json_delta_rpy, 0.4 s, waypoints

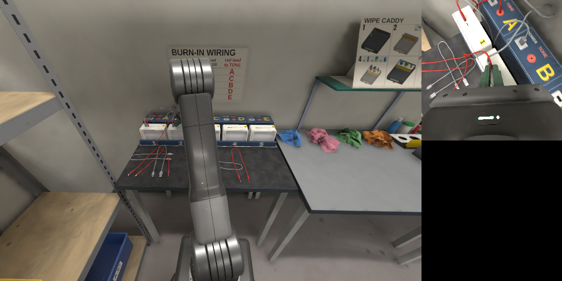R 681 240 139, 24 57 -79, 92 -39 0, 6. Base. Head 3 38. Camera -83 5 623, 79 4 -62, 5 -100 0

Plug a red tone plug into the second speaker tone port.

{"arm": {"position": {"x": 0.0, "y": -0.5, "z": -8.2}, "rotation": {"roll": -0.3, "pitch": 0.1, "yaw": -0.1}, "grip": 0.00}}
